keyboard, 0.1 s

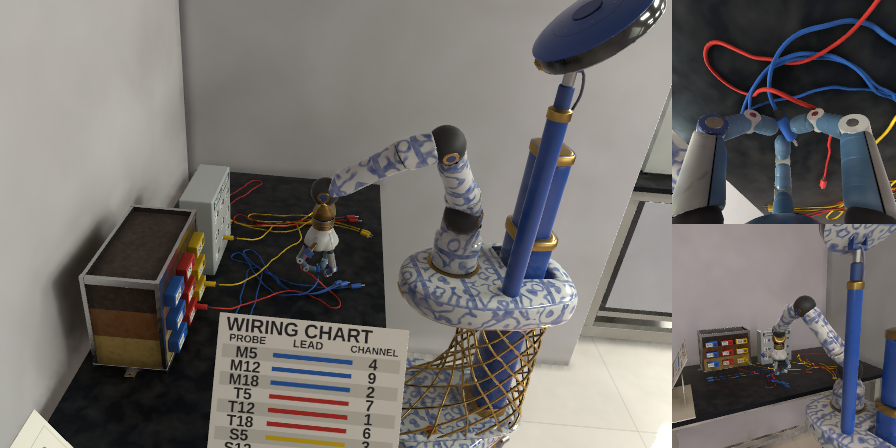R 24 946 1354, 0 100 1, -62 -1 79, 15, tips 0 -16 131, 15 8 133, -13 6 132. Base. Camera 990, 4 50 86, 100 -7 0

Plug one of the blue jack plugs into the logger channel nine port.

> a4 f1 s8 q6 x14
